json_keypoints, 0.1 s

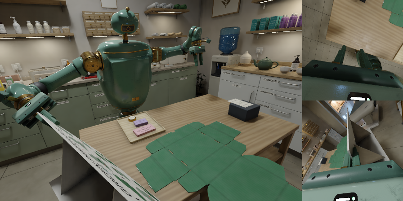R 530 -475 227, 85 42 -31, 24 -84 -49, 3. L 359 425 284, 23 1 -97, 1 -100 -1, 40. Camera 1022 -426 444, -78 50 -38, 56 83 -5
{"right": {"points": [427.6, -525.7, 264.3, 527.2, -465.7, 232.8, 532.6, -484.7, 221.7]}, "left": {"points": [331.6, 424.1, 401.1, 358.9, 395.1, 284.0, 358.6, 455.0, 284.4]}}

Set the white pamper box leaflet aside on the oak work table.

{"right": {"points": [427.8, -525.8, 262.9, 525.9, -460.4, 234.6, 534.3, -490.3, 217.0]}, "left": {"points": [343.1, 379.8, 380.7, 365.8, 352.4, 262.6, 366.5, 409.3, 263.2]}}
